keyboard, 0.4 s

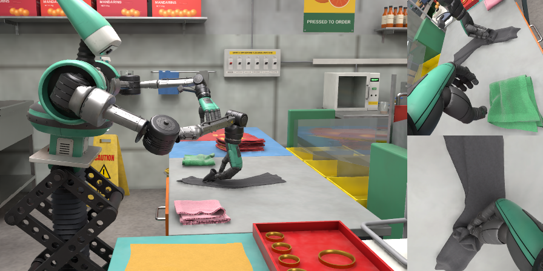R 58 405 1512, -66 70 26, 65 71 -27, 0, tips 15 48 123, 22 53 126, 2 48 125, -13 47 122, -28 49 110. L 11 285 1831, -1 100 -1, -41 0 91, 47, tips 15 -16 124, 21 -78 125, 4 -78 126, -13 -78 122, -28 -80 109. Base. Camera 1240, 0 17 99, 100 0 0

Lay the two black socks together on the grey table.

R> d4 r2 s1 k1 l1 thumb -2 -14 10 index 1 12 7 middle -1 6 3 ring 0 6 1 little -1 5 1
